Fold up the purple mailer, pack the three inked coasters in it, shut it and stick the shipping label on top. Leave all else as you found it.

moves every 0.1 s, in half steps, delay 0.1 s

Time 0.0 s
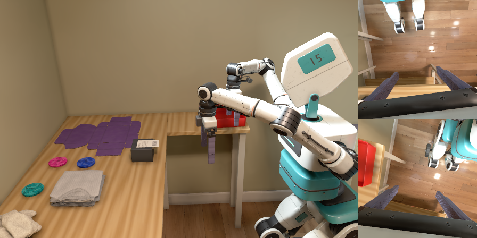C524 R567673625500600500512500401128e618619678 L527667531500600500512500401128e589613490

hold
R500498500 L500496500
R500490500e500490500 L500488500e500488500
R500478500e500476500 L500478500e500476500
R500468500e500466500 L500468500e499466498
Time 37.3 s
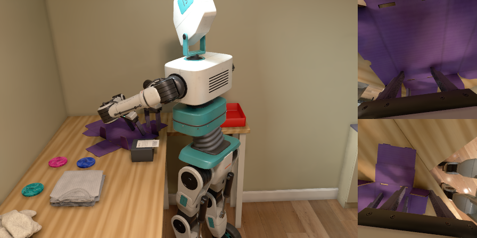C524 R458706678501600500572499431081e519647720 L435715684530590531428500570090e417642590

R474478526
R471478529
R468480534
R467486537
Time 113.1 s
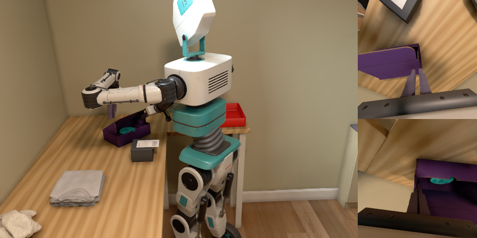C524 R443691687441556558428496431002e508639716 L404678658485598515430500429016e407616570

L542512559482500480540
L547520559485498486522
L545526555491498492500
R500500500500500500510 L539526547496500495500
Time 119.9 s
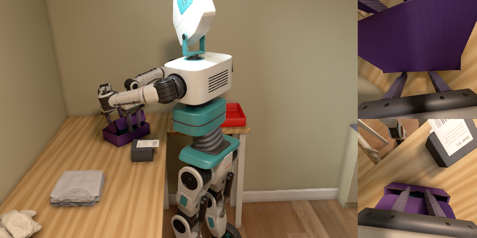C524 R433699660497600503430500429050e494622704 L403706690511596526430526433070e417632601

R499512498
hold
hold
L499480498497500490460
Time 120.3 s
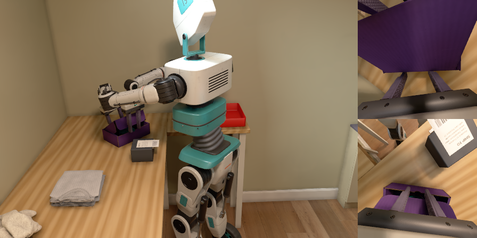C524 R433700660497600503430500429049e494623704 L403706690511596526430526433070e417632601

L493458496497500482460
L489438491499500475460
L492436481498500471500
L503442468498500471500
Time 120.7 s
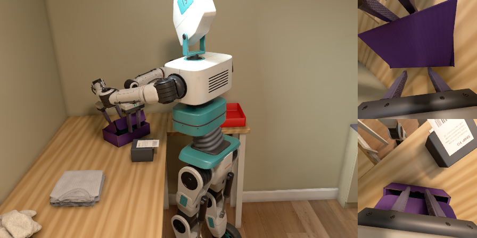C524 R433700660497600503430500429049e494623704 L402696688524594525435535433062e417629603

L516458456497500474460
L524488453497500482470
L526514461497500490500
L520524475
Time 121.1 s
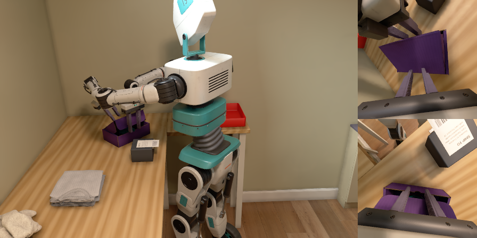C524 R433700660497600503430500429049e494623704 L406690679539589523441543432030e415628598

L509520487
L517522495
L515522500
L515524500
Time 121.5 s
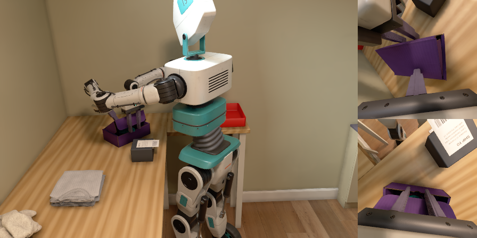C524 R433700660497600503430500429049e494623704 L406692676538589524441543432000e413630593

L514526498
L515528500
R500510500 L513526500
R501502498 L511524503
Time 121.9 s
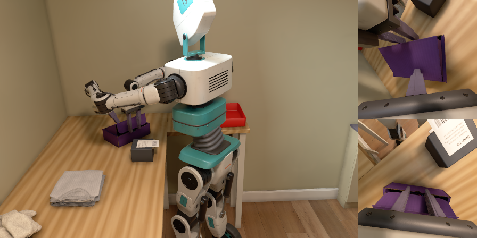C524 R433700660497600503430500429049e494623704 L407694675539589523441543432000e414631593

R505496494 L509520504
R520486482 L507520504
R535478471 L504522501
R559476474 L504524501e501502502
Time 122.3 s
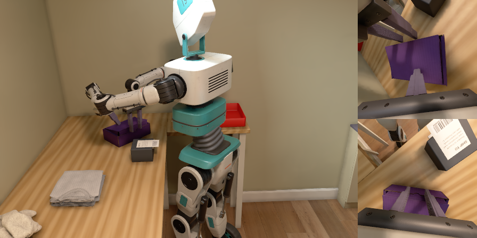C524 R436698657498600503430500429050e494622705 L408697675539589523441543432000e414633592

R571476487 L502528501
R551484497 L502526501
L502524501
R500502500
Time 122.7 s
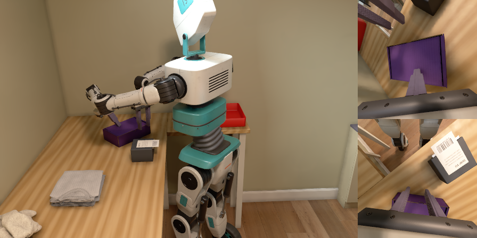C524 R448693655497600503430500429050e497620710 L408699675539589523441544432000e414633592

L502516501
L502486501
L502456501
L501456504
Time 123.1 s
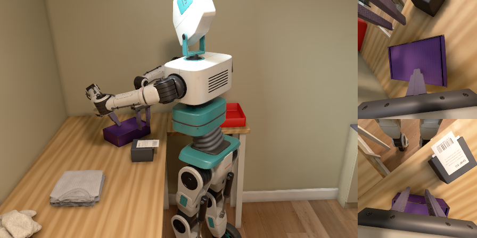C524 R448694655498600503430500429050e497621710 L408697675539589523441543432000e414632592

L500480500
L500498500
hold
B499500500
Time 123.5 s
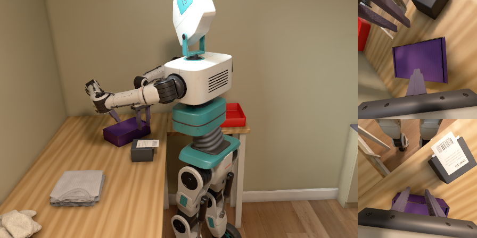C524 R448694655498600503430500429050e497620710 L409692675539589523441543432000e413630592

B493500500
B482500500
B469500500
L503496497500500500500 B457500500
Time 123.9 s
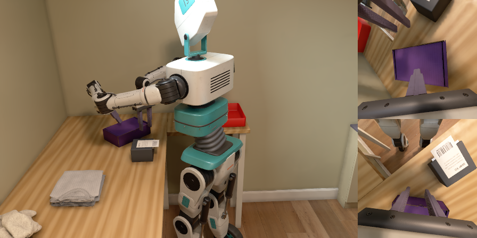C524 R451694652498600503430500429050e500620708 L412693673540589523441543432000e416630590

L502498499 B448500501
B442500501
B438500500
B438500500
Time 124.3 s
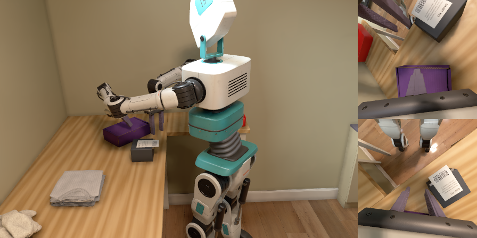C524 R470694637498600503430500429050e517621695 L431692658540589523442544431000e433630577

B440500500
B445500500
B453500500
B463500501
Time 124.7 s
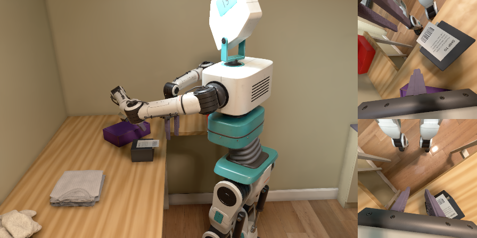C524 R490694621498600503430500429050e538621678 L451692642540589523442543432000e454630560

L498502501 B475500501
B488500500
hold
hold
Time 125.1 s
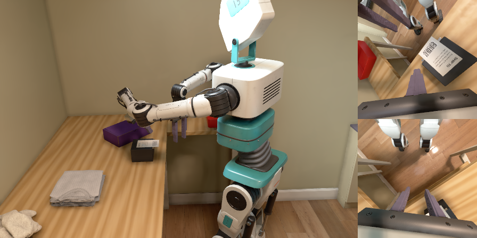C524 R498694615498600503430500428050e547620671 L459692636539589523442543431000e463630552

hold
hold
hold
hold
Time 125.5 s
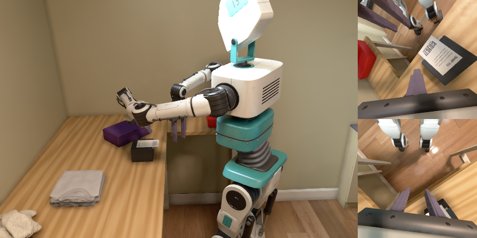C524 R497694616498600503430500428050e547620671 L458692636540589523442543431000e463630553

R499498502502484499476 L495472497
R495494506504466499500 L485448490499500502500
R492492509507454502500 L449454469495500512500
R491494513507446504500 L414474448491502519500
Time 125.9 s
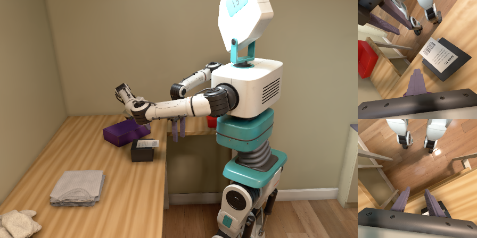C524 R497693616497600504443502418050e547620671 L455685634538590522441542431000e462628552

R489494518509442508500 L392486436490502522500
R487494520508442512500 L384494432488502524500
R486496523508446514500e517482522 L384496430489502526500e492470494
R484496523511448516500 L388496431489502526500e493472498
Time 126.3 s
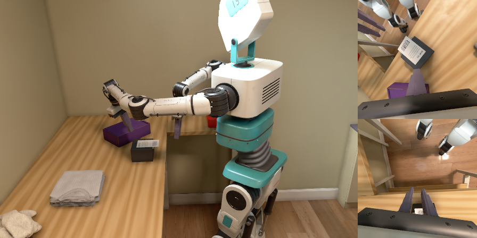C524 R494692620487599507483505402026e548617673 L432683620522596514434526429000e460621550

R484496523512450519500 L403496441490502522500e499480502
R484500523511452522500 L426498455492502517500e498482507
R483500526511454524500 L458500477495500510500e502488506
R482500524514456525500 Le501496504
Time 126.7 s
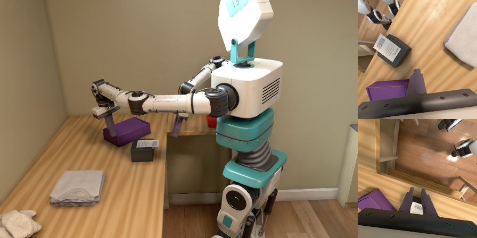C524 R491691626469595508519514403026e553614679 L413682609509599508430512429000e460616550

R483500522516456527500
R482500518517458528500
R482500516519462530500
R484500511522464531500
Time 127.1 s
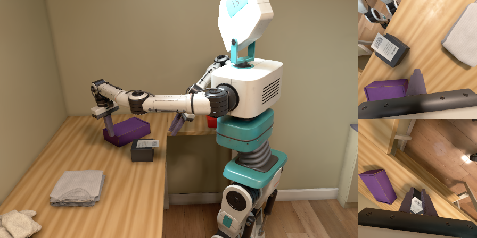C524 R487691630448585506544532416026e561614686 L412682609508599507431511429000e460616550

R485500504524464533500
R485500500526464532500
R488500493529466533500e512524505
R488498487531468535500e504526499
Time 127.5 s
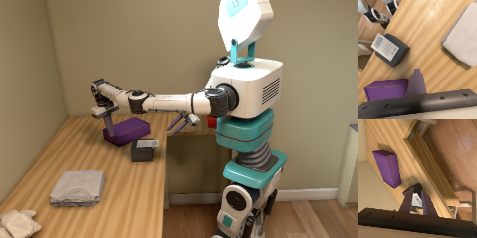C524 R483691631428569503553558439026e566617690 L412682609508599507431511429000e460616550

R489498476535470534500
R491496469537472533500
R493494460541472532500
R495494454543474531500e464530463
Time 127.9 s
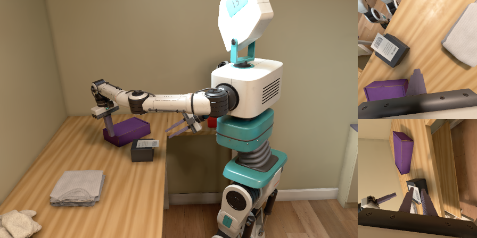C524 R482691625413549501546583470026e565624688 L412682608508599507431511429000e460616550

R497496455536480525500e464524463
R499496461528486519500e479530473
R500498477518492511500e496530487
R500498492507498504500e505522496
